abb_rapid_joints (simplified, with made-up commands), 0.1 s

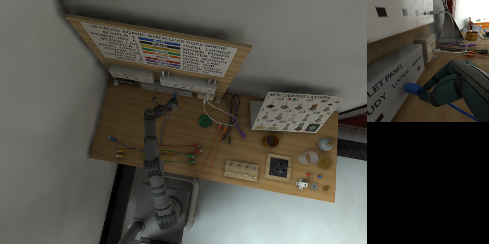R joints -25 62 -6 60 114 -54 -8, 699 92 74, 76 -1 -65, -1 -100 1, 0, tips 11 33 104, 14 43 105, 5 37 55. Torso joints 505. Base. Camera 321 -19 1356, 19 2 -98, 18 -98 1
MoveAbsJ [-25.4,62.1,-6.0,60.0,113.6,-54.2,-8.4], v10, fine, tool0;
g_MoveTo 0.0;
Set_thumb [11.1,33.0,103.9];
Set_index [14.0,43.0,105.4];
Set_middle [5.1,36.9,55.0];
Set_torso [505.2];
Set_base [0.0,0.0,0.0];

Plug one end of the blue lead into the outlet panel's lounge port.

MoveAbsJ [-24.7,64.8,-5.2,55.0,114.3,-54.9,-10.7], v200, fine, tool0;
Set_thumb [14.6,49.7,97.3];
Set_index [17.0,26.0,97.3];
Set_middle [5.1,36.9,53.2];
Set_base [0.0,0.1,0.0];
